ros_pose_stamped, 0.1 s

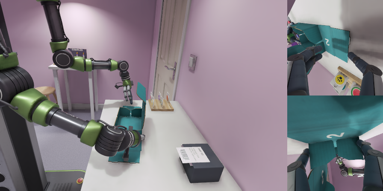R 476 -112 851, -4 84 -54, -100 1 8, 125, tips 0 -73 145, 12 64 149, -12 75 145. L 491 228 871, 17 -69 -71, 27 72 -64, 65, tips 0 42 145, 12 -40 146, -12 -41 146. Base. Camera 455 -700 1304, 12 91 -39, 99 -10 7
right_pose: {position: {x: 0.4758, y: -0.1119, z: 0.8512}, orientation: {x: -0.604, y: 0.636, z: 0.362, w: 0.316}}
right_gripper: {position: 0.1250}
right_thumb: {thumb_x: 0.0000, thumb_y: -0.0729, thumb_z: 0.1451}
right_index: {index_x: 0.0115, index_y: 0.0635, index_z: 0.1494}
right_middle: {middle_x: -0.0115, middle_y: 0.0750, middle_z: 0.1452}
left_pose: {position: {x: 0.4911, y: 0.2280, z: 0.8710}, orientation: {x: 0.096, y: 0.919, z: -0.360, w: 0.131}}
left_gripper: {position: 0.0651}
left_thumb: {thumb_x: 0.0000, thumb_y: 0.0417, thumb_z: 0.1452}
left_index: {index_x: 0.0115, index_y: -0.0402, index_z: 0.1463}
left_middle: {middle_x: -0.0115, middle_y: -0.0408, middle_z: 0.1465}
base: {forward: 0.0000, left: 0.0000, turn_left: 0.000}

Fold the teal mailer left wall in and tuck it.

right_pose: {position: {x: 0.4757, y: -0.1116, z: 0.8492}, orientation: {x: -0.603, y: 0.637, z: 0.364, w: 0.313}}
right_gripper: {position: 0.1100}
right_thumb: {thumb_x: 0.0000, thumb_y: -0.0639, thumb_z: 0.1480}
right_index: {index_x: 0.0115, index_y: 0.0604, index_z: 0.1502}
right_middle: {middle_x: -0.0115, middle_y: 0.0628, middle_z: 0.1492}
left_pose: {position: {x: 0.4959, y: 0.2201, z: 0.8565}, orientation: {x: 0.104, y: 0.918, z: -0.361, w: 0.128}}
left_gripper: {position: 0.0655}
left_thumb: {thumb_x: 0.0000, thumb_y: 0.0413, thumb_z: 0.1452}
left_index: {index_x: 0.0115, index_y: -0.0398, index_z: 0.1463}
left_middle: {middle_x: -0.0115, middle_y: -0.0412, middle_z: 0.1465}
base: {forward: -0.0001, left: 0.0000, turn_left: 0.000}
